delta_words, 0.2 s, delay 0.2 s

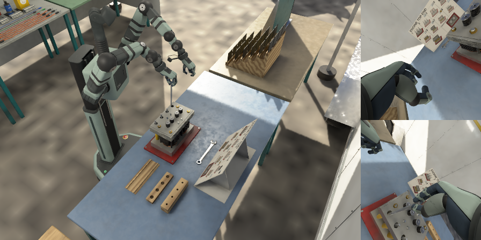R -64 1056 1249, 2 100 0, 95 -2 -30, 3, tips 13 28 104, 20 44 105, 6 45 106, -8 34 54. L 38 1147 1437, 0 100 0, -82 0 57, 14, tips 14 -21 90, 14 -59 91, 5 -36 62, -8 -34 56. Base. Camera 1428, -1 74 68, 100 1 0

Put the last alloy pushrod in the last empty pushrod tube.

R down 14 near 1 close 3t500503500i500499500m500498499r500501500 L right 0 close 1t500500500i500501500m500500500r500500500 B500500500
